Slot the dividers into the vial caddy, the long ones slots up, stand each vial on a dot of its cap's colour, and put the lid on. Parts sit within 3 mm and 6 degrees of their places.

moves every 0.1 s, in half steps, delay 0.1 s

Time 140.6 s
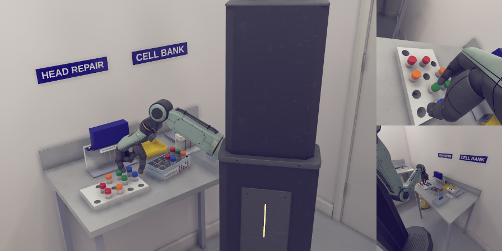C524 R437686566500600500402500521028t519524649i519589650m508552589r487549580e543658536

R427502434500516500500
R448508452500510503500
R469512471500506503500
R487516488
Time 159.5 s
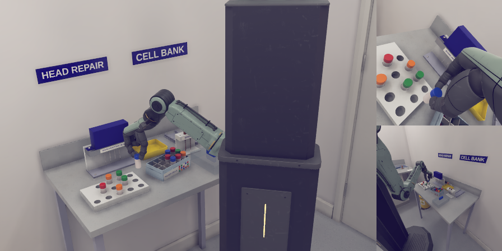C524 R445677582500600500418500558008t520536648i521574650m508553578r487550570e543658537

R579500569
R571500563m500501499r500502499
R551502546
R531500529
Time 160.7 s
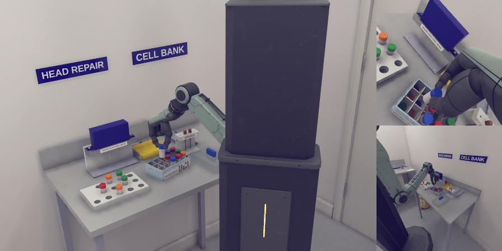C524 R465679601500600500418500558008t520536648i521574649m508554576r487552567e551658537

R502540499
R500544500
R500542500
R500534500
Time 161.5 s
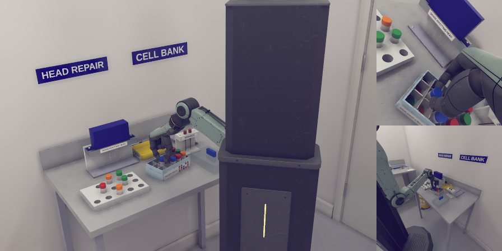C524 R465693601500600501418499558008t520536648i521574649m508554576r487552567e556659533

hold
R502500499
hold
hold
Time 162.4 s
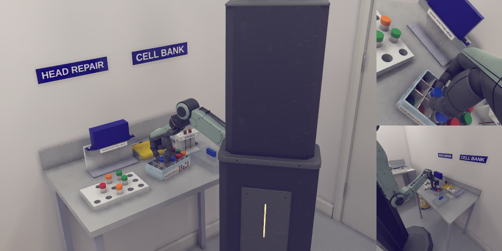C524 R465693601500600501419499559010t520536648i521574650m508554576r487552567e556659533

Rt500499500i500501500
Ri500501500
Rt500495500i499506500m500500501r500500501
Rt500491500i498511500m500501504r500498505
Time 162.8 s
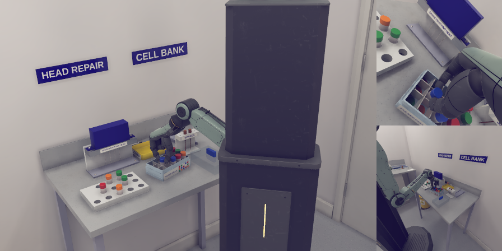C524 R465693601500600501419499559012t519534648i521576650m508554576r487552567e556659533

Rt500491500i498511500m500499508r500499506
Ri499507500m500499505r500499506
Rt500497501i500503500m500499507r500499506
R500496500m500499506r500498505
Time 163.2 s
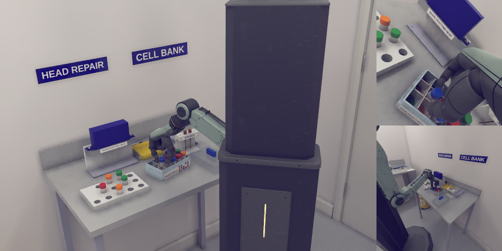C524 R465693601500600501419499559027t519525648i519588650m508553583r487551574e556659533

R500488500m500499505r500498504
R500476500m500500503r500499503
R499466498
R492470491500496500500
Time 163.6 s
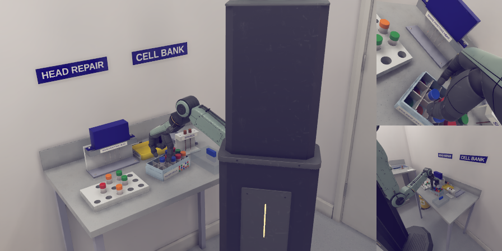C524 R465689601500600501419499559028t519524649i520589650m508552589r487548579e556659533

R482484479500492500500
R465494459499486498500
R448498437499476498500
R435500422498470501500
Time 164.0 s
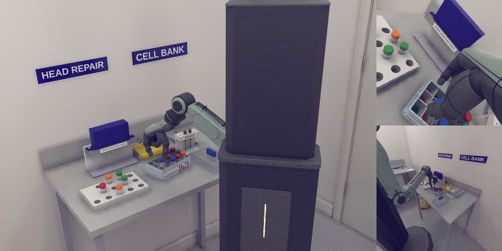C524 R460686594500600501415500552028t519524649i520589650m508552589r487549580e553659535

R427500412498468501500
R424500409498466501500
R425500407498466501500
R427500410498468501500
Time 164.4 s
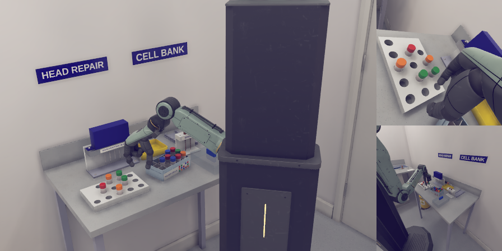C524 R444686575500600501404500529028t519524649i520589650m508552589r487549580e548658536

R432500419497470500500
R445504434497474500500
R461510455498482501500
R478516474498490501500
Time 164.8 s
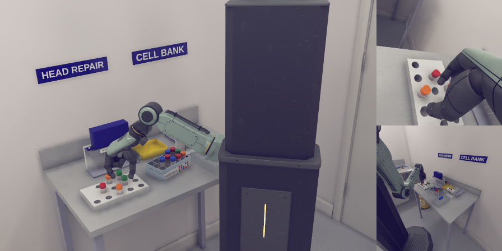C524 R430687558501600501400501509028t519524649i520589650m508553589r487549580e539657537

R491518489
R500514497
R500506500
R500502500
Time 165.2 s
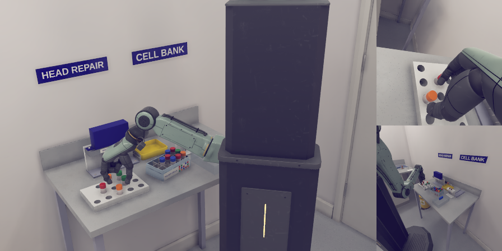C524 R428690556501600500400501506028t519524649i520589650m508553589r487549580e538657537

hold
hold
R501510502t500504500i500497500
R501520502t500508500i500494500
R500524500t500511500i501491500
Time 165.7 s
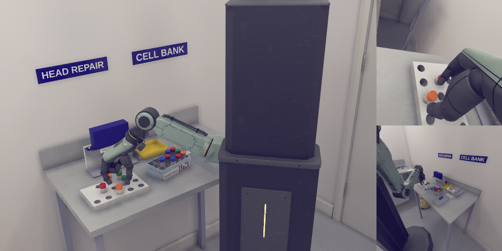C524 R428691556500600500400500506027t519524649i520588650m508553589r487549580e538657536

R500520500t500511499i501489500
Rt500505499i501490500
R500502500t500504500i500495500
R500500500t500498500i500499500
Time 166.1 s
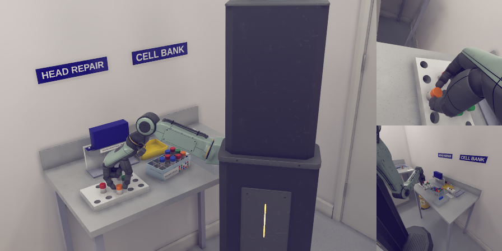C524 R428695556501600500400501506009t519536648i521577650m508553589r487549580e539657536

Rt500502499i500497499r500500499
Rt501506498i501493498m500500497r500500496
R500498500t501509497i501491497m500500496
R500490500t501508498r500500496
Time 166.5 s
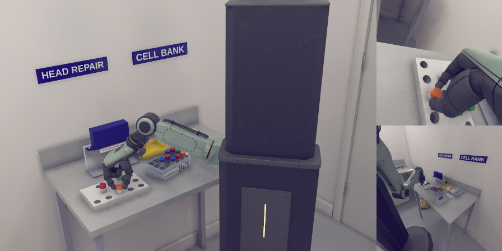C524 R428695556500600500400500506009t519536648i521575650m508553589r487549579e539657536

R500478500t501509498i502492498m500500496r500500497
R500456500i501492498m500500496r500500497
R501438502m500500496r500500497
R505434506m500500496r500501497
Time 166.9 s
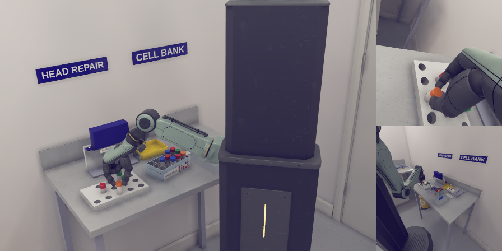C524 R428690556500600500400500506007t520537648i521574650m508553583r487549574e538657536

R513442512
R533462532500498500500m500500496r500501497
R557482554
R577494571m500501497r500501497
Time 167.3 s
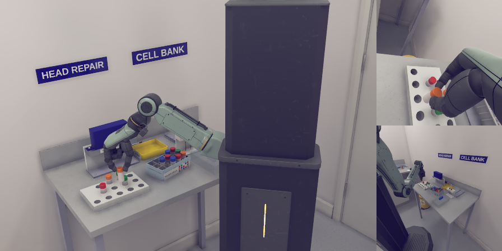C524 R432678560500600500400500505007t520537648i521574650m508553579r487550571e537656538

R589500582499498498500
R593502586
R592502587502498499500
R589502584502498499500
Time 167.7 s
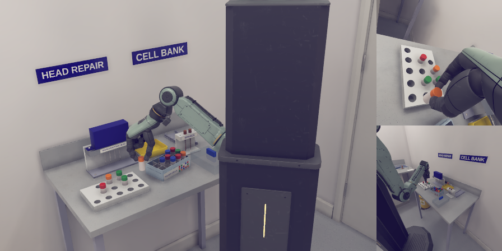C524 R450677577499600499400499504008t520537648i521574650m508554576r487551568e546658539

R584500578500498497500
R566500562500498497500
R544502541
R521504521
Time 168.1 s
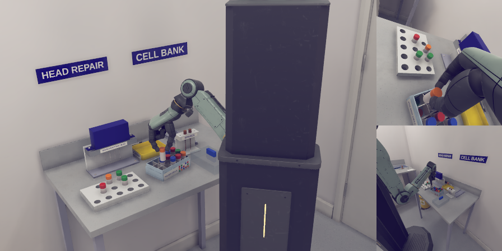C524 R468677593499600500400499503008t520537648i521574650m508554576r487551568e550658540

R507502508
hold
hold
hold
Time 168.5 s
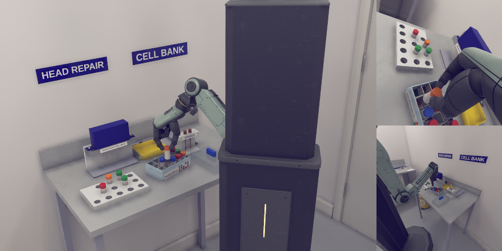C524 R471677596500600500400500502008t520537648i521574650m508554576r487551568e550658541

R500510500501500502500
R500520500500500503500
R502532499
R500542500
R500544500
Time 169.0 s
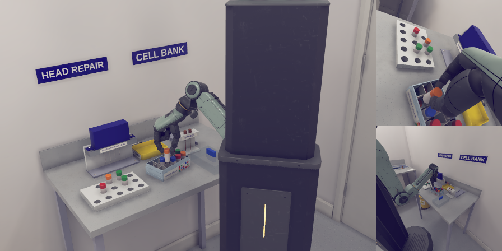C524 R471681596499600500400499502008t520537648i521574650m508554576r487551568e552658539

R500542500
R500534500501500502500
R500524500
R500516500
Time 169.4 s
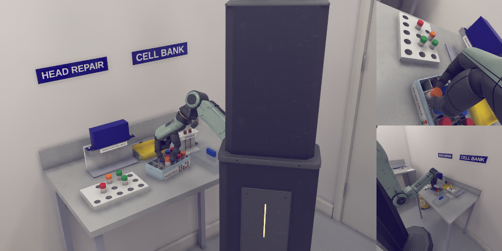C524 R471690596499600500400499502008t520537648i521574650m508554576r487551568e554659537

R500510500
hold
hold
R502502499500502500500t500506499i501493498r500501500
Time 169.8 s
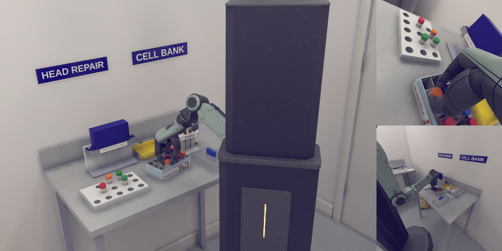C524 R471693596498600500400498502008t520537648i521574650m508554576r487551568e554659536

Rt500502500i500498500
Rt500499500i500501500r500499500
Rr500499500
Rt500499500i500501500
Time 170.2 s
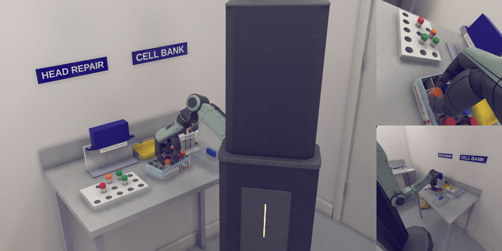C524 R471693596498600500400498503010t519536648i521576650m508554576r487551568e555659536

Rt501499500i500501500
Rt500497500i499503500
Rt500493500i499508500m500499503r500499503
Rt500489500i499511500m500497505r500499506
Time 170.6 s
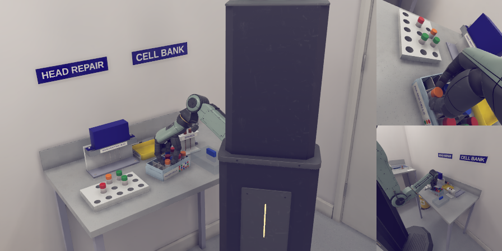C524 R471693596498600500400498503013t519534648i520578650m508554576r487550568e555659536

Rm500499509r500498509
Rm500499508r500499507
Rm499501507r500500505
R500494500m499501505r500500503
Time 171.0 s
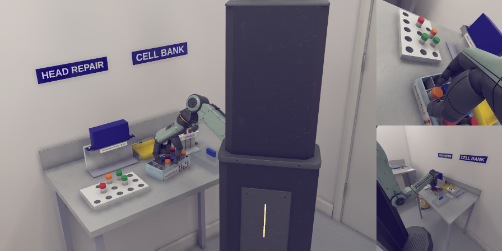C524 R471693596498600500400498503027t519524648i520588650m508552586r487548577e555659536

R500486500m500500503
R498476501m500500502
R497468500r500500501
R486470496500502500500
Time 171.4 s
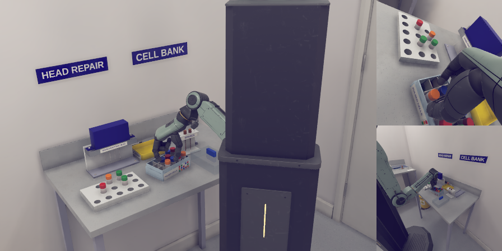C524 R471689596498600500400498503027t519524648i520588650m508552589r487548579e554659536

R468484491500504500500
R442496482499506498500
R415500473499508498500
R395498467500510500500
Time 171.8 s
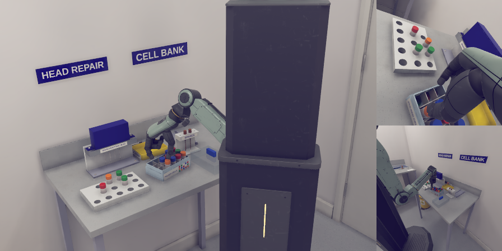C524 R461686593499600500400499507028t519524648i520588650m508552590r487548580e551658539

R386500463500512500500
R386500463500512500500
R392498467501510502500
R410502472501508502500
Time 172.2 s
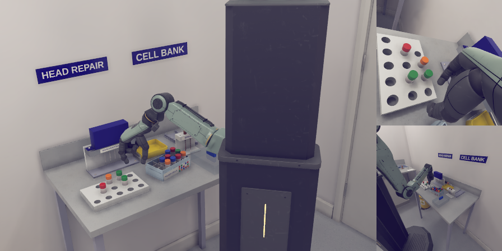C524 R437686585501600500401501515028t520524648i520588650m508552590r487548580e539656543

R438508480500506503500
R463514487500504503500
R485518495
R499516498
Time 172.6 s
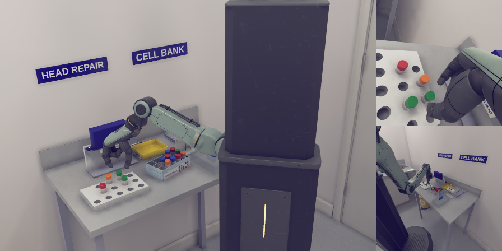C524 R424688581501600500402501519028t520524648i520588650m508552590r487548580e530654545

hold
hold
hold
R500512500t500502501i500497500
R498522501t500506501i500494500
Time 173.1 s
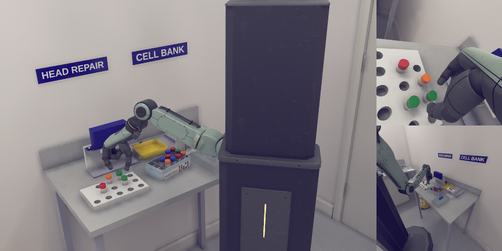C524 R424690581500600500402500519028t520524648i520588650m508552590r487548580e530654544

R500524500t500509500i501490500
R500520500t500511500i501489500
R500512500t500511500i501493500
Rt500503499i500497499m500500499r500500499
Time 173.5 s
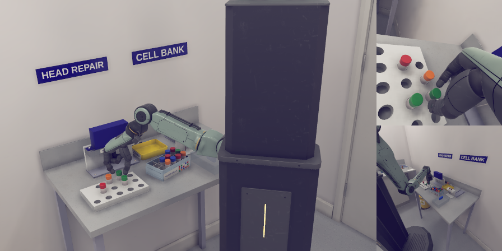C524 R424695581500600500402500519015t520532649i521579650m508552590r487548580e531654544

Rt500499500i500499500m500501500r499500500
Rt500502499i500496499r500500499
Rt501507499i501493499m500500498r500500498
R500498500t501511497i501490497m500500496r501500496
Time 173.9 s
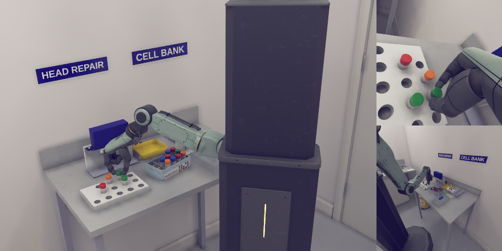C524 R424695581500600500402500519010t519535649i521576650m508553589r486548579e531654544

R500490500
R500478500m500500496r500500496
R500456500m500500496r500500497
R503440500m500500496r500500497
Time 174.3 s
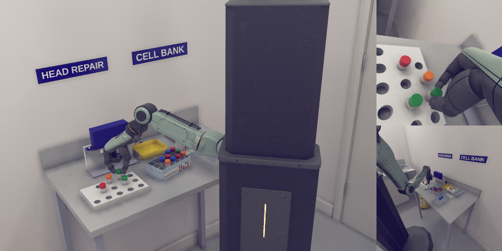C524 R424693581500600500402500519008t520537648i521574649m508553585r487548575e531654544

R504434502500504500500t500509498m500500496r500501497
R508440506499510498500
R517460514499524498500m500500496r500501497
R531482524500538500500
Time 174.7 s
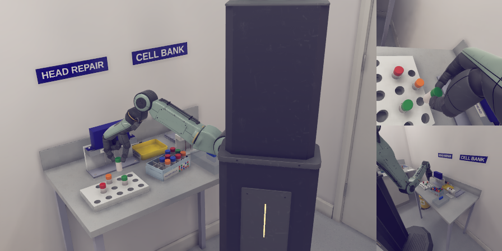C524 R425679582500600500403500523008t519537648i521574649m508553580r487549571e528653545

R543496529500552500500m500500497r500501497
R550498533502560499500m500501497
R553500536502564499500
R553502536500564497500m500501499r499502499
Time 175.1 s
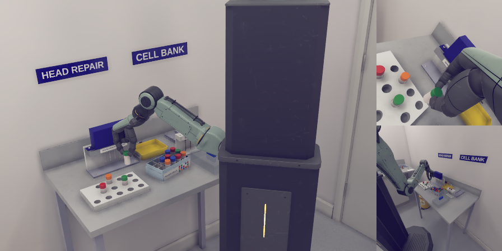C524 R434677588499600500418500557008t519537648i521574649m508553577r487550568e533655542

R551502538500564497500
R551500538502566499500
R553500536502566499500
R553502536502564499500
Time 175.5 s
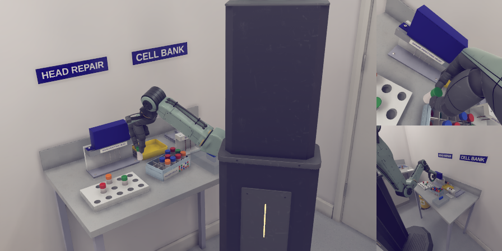C524 R445677596499600500455500589008t519537648i521574649m508554576r486552567e535656541

R550502536500562497500
R546500535500558497500
R535500525500544497500
R526502517502530499500
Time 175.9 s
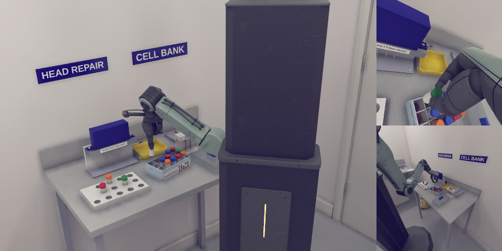C524 R456677604499600500500500600008t519537648i521574649m508554576r486552567e533655542

R513502509502516499500
hold
hold
R500500500
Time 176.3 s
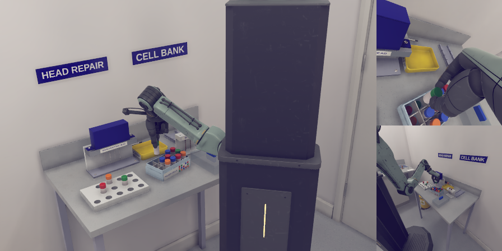C524 R460677606500600500514500599008t519537648i521574649m508554576r486552567e532655543

hold
hold
R502510499502500499500
R502522499504500499500
R500532497
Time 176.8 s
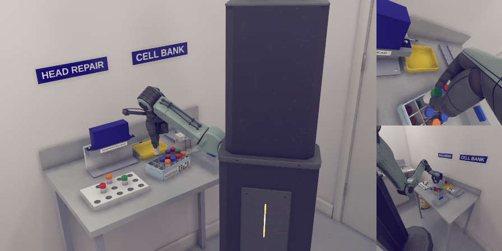C524 R460678606500600501514499599008t519537648i521574649m508554576r486552567e532655543

R500540497
R502544499
R500542500
R500534500
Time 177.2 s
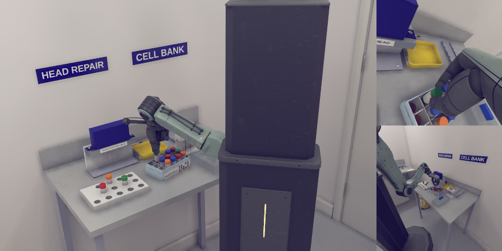C524 R460686606501600502514498599008t519537648i521574649m508554576r486552567e535656541

R500524500
R500516500
R502510499
hold
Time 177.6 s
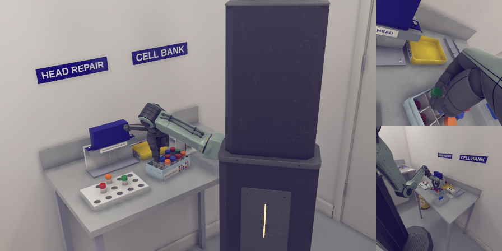C524 R460692606501600502514498599008t519537648i521574649m508554576r486552567e536656540

R500500500
hold
hold
R500500500500502500500t501507498i501493498
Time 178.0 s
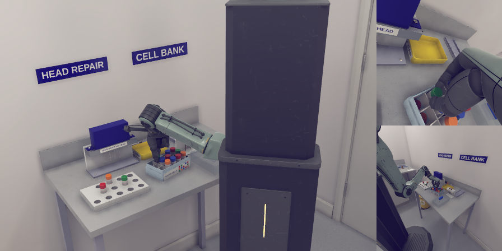C524 R460693606500600502514498599008t519537648i521574649m508554576r486552567e537656540

R500500500500504500500t500502500i500498500
Rt500499500i500501500
hold
Rt500499500i500501500
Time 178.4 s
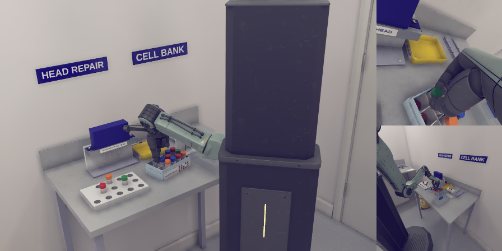C524 R460693606500600502516498599010t519536648i521576650m508554576r486552567e536656540

Rt500499500i500501500
Rt500497500i499503500
Rt500493500i499507500m500498503r500498503
Rt501490500i499510500m500499505r500499506
Ri499509500m500499510r500499506
Rt500495500m500499509r501499507
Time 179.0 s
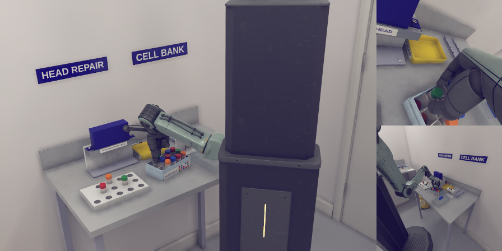C524 R460693606500600502516498599022t519527648i520585650m508553579r486551571e536656540

Rm500500507r501499506
R501496502r500498505
R501486502m500501503r500499503
R499474498
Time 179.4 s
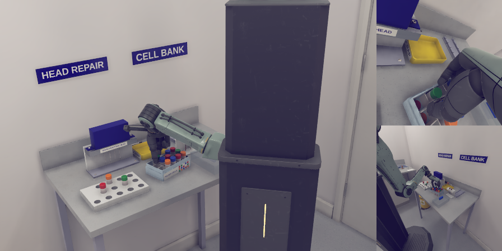C524 R460692606501600502516498599027t519524648i519589650m508552588r486549578e536656540

R497466497
R485470489500494500500
R463486476500484500500
R441496459500474500500
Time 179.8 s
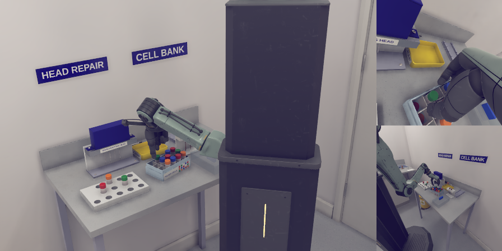C524 R458686604500600502512498599028t519524648i519589650m508553590r487549579e534655541

R418500444497462500500
R403500433497456500500
R395500427498454501500
R395500427498452501500
